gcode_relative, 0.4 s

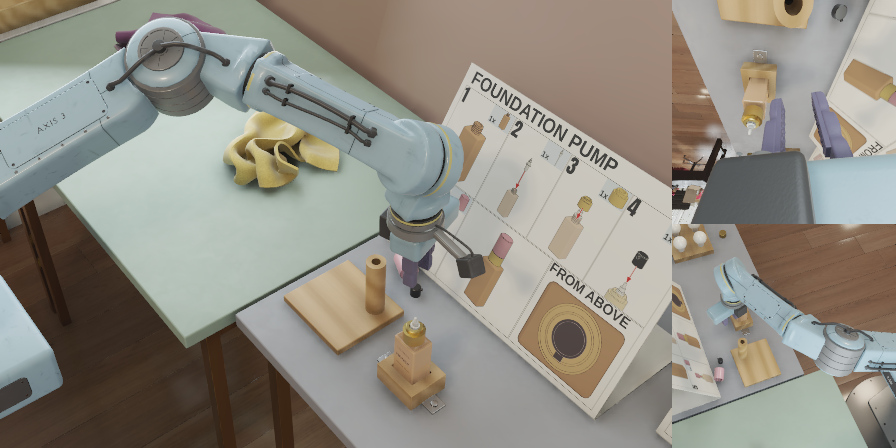R 584 -361 139, 1 0 -100, 95 31 1, 27. Camera 14 -963 1001, 44 58 -68, 79 -61 -1

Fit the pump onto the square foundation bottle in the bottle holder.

G91 G1 X51.0 Y51.1 Z-41.7
